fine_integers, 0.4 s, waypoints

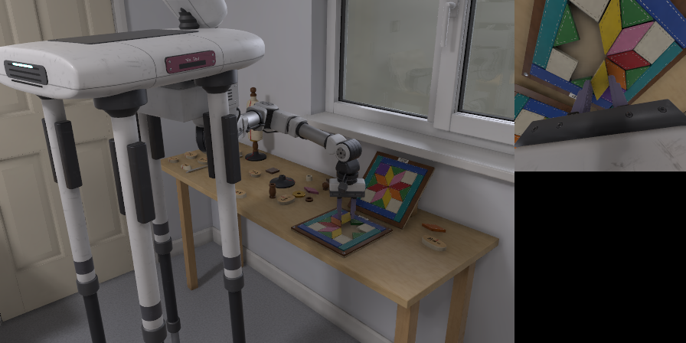R 565 -247 43, 0 0 -100, -57 82 0, 30. Base. Camera -643 -947 741, 69 62 -36, 66 -75 -4
56489,-24667,4252,9393,-29972,30,3030,0,0,0

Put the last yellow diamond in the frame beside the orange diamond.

56581,-24634,3719,9464,-29933,57,2732,9,19,0
